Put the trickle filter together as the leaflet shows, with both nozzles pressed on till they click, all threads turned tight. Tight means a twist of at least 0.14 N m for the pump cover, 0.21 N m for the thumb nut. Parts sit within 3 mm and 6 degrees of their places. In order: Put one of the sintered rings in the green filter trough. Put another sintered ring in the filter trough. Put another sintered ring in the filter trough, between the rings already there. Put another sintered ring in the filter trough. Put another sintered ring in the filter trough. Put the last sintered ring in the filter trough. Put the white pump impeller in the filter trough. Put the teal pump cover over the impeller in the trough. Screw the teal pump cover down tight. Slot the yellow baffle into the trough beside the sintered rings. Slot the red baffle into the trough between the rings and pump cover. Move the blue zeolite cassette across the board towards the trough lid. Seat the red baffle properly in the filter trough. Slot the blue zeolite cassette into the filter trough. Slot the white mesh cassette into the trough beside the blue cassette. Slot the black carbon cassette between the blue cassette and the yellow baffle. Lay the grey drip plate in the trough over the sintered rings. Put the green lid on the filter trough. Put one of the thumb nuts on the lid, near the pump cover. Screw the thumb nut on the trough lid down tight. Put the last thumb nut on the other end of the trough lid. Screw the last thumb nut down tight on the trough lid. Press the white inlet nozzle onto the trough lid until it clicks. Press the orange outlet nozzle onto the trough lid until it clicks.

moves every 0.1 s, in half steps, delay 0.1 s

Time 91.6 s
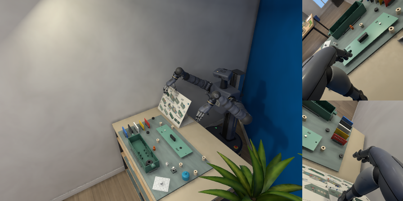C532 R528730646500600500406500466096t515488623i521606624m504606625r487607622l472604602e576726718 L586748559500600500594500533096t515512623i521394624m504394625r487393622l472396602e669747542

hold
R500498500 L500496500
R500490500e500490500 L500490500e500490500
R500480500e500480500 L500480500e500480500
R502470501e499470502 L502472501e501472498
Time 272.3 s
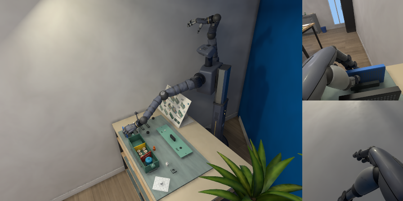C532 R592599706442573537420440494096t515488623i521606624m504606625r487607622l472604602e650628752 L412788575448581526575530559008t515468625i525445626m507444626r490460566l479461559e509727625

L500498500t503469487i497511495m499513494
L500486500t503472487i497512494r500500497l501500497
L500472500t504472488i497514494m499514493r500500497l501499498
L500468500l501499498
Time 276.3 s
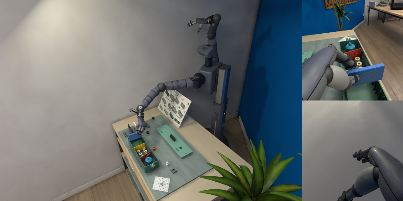C532 R592599706442573537420440494096t515488623i521606624m504606625r487607622l472604602e650628752 L446766543461580455446519582005t515464624i524445625m507445625r490457556l478458551e505713642

hold
L513486506497502501500
L527476514495506502500
L554480526493516501500
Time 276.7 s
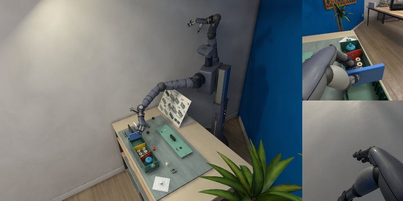C532 R591599706442573537420440494096t515488623i521606624m504606625r487607622l472604602e650628752 L448764544459579454447520582005t515464624i524445625m507445625r490457556l478458551e505711647

L579492534492524499500
L594502541493532495500
L596512540495538491500
L593524536498540490500
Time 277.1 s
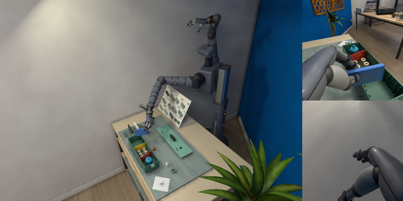C532 R592599706442573537420440494096t515488623i521606624m504606625r487607622l472604602e650628752 L463763552452578459464525590005t515464624i524445625m507445625r490457556l478458551e507704659

L586538533500538489500
L569554528507532490500
L548566519510524491500
L525560509511514494500
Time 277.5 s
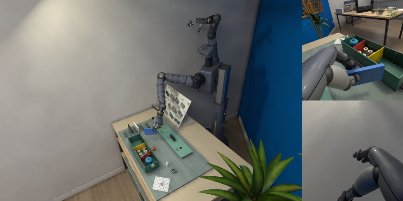C532 R592599706442573537420440494096t515488623i521606624m504606625r487607622l472604602e650628752 L480773559450582474490525596005t515464624i524445625m507445625r490457556l478458551e508694659

L510544502508506497500e494506465
L502522501e496502483
Le499500493
hold
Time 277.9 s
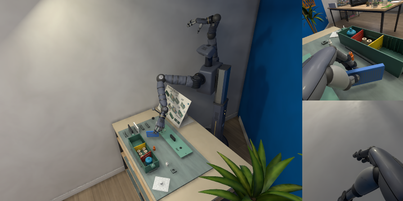C532 R591599706442573537420440494096t515488623i521606624m504606625r487607622l472604602e650628752 L482781560450584480495520598005t515464624i524445625m507445625r490457556l478458551e507695653

hold
L500510496504500500500
L501522494508500501500
L500526496
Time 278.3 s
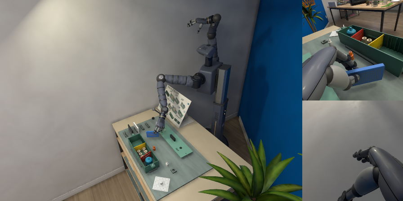C532 R592599706442573537420440494096t515488623i521606624m504606625r487607622l472604602e650627752 L482783559450585482495518598005t515464624i524445625m507445625r490457556l478458551e506695650

L501524498
L502520501
L499514502
L500508500
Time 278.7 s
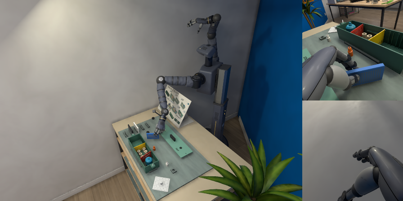C532 R592599706442573537420440494096t515488623i521606624m504606625r487607622l472604602e650627752 L482787559450585483495517598005t515464624i524445625m507445625r490457556l478458551e506698649

hold
hold
hold
L500498500t502478492i498509497m498509496
Lt501492498i499503499m499503499
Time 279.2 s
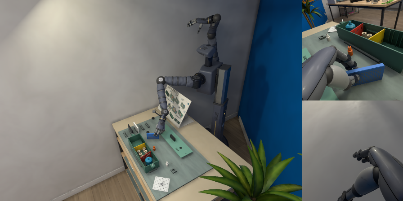C532 R592599706442573537420440494096t515488623i521606624m504606625r487607622l472604602e650627752 L482788559450585483495517598004t515464624i524445625m507445625r490457556l478458551e506699649

Lt500501500i500499500m500499500
Lt500502500i500498500m501498500
Lt500503500i500497500m501497500
Lt500503500i500496500m501496500
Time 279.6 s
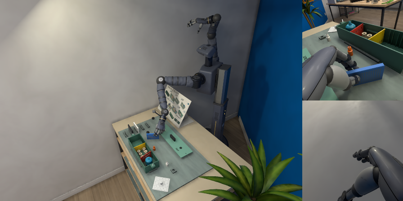C532 R592599706442573537420440494096t515488623i521606624m504606625r487607622l472604602e650627752 L482788559450585483495517598009t515467625i524443626m507443626r490457556l478458551e506699649

Lt500507500i500491500m500491500r500502504l500502504
L502498501t500505500l500501503
L502486501m499495500r500502507l501502506
L500472500r500500504l500500503
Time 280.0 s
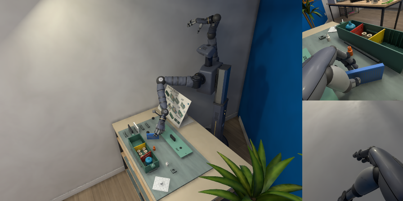C532 R592599706442573537420440494096t515488623i521606624m504606625r487607622l472604602e650627752 L482787559450585483495517598024t515473625i524434626m507434625r490459559l478460554e506698649

L500462500r500500504l500500503
L500454496500498500500l500500502
L493448475497490501500t500499500r500500502
L485446450496482500500t500495500i500504500m500504500r500501502l501501502
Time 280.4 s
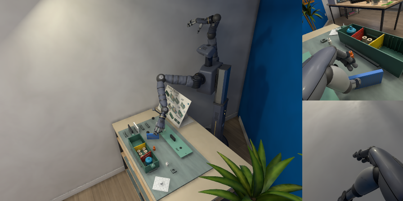C532 R592599706442573537420440494096t515488623i521606624m504606625r487607622l472604602e650627752 L482780559450585483495517598025t515473625i524433626m506433626r490459564l478460558e507692649

L477462422498472499500t501492498i500504499m500504499
L472484403501466498500t500497500i500504500m500503500
L470502393503464497500t501492498i500505499m500504499r500500499l500500499
L468510392505466498500t499501500i500501500m500501500r499500500l500499500
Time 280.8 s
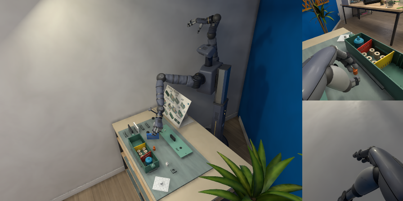C532 R592599706442573537420440494096t515488623i521606624m504606625r487607622l472604602e650627752 L478772544454585473477518596015t516467624i524437625m506437625r490460566l479461560e506691643

L470514393507468499500t499502500i500499500l500500501
L472514394508470501500t499504501r500500501l500500501
L474512399511474505500e520556393
L475512406511478509500m500499500e531552389
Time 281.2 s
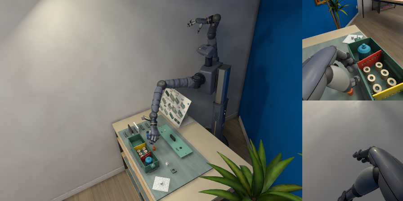C532 R592599706442573537420440494096t515488623i521606624m504606625r487607622l472604602e650628752 L471776517463587467452513587015t515468624i524438625m506438625r490460566l478461560e508703617

L479510428512484512500e539542401
L486504446512488512500e538530418
L492500473e526512455
Le508506486
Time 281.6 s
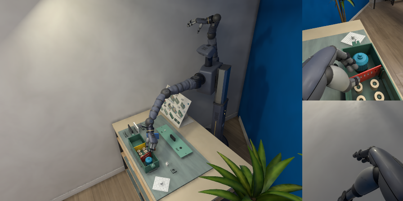C532 R591599706442573537420440494096t515488623i521606624m504606625r487607622l472604602e650627752 L467778504461587470442502582016t515469624i524438625m506437625r490460566l478461560e514709602

hold
L497498503499500502500
hold
hold
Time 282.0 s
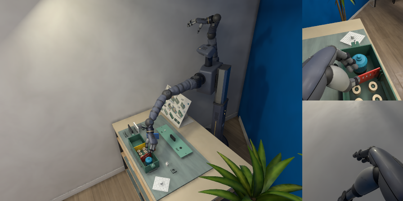C532 R592599706442573537420440494096t515488623i521606624m504606625r487607622l472604602e650628752 L467777503460587471442501581016t515469624i524438625m506437625r490460566l478461560e515710600

L501512498
L499524497502502501500
L498528499
L500526500
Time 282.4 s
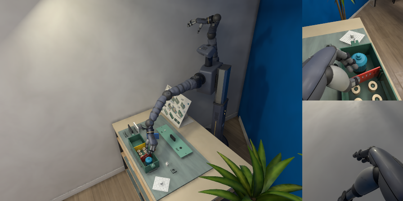C532 R592599706442573537420440494096t515488623i521606624m504606625r487607622l472604602e650628752 L467780503459587471442500582016t515469624i524438625m506437625r490460566l478461560e516712599

L500524500
L501520498
L502512501
hold
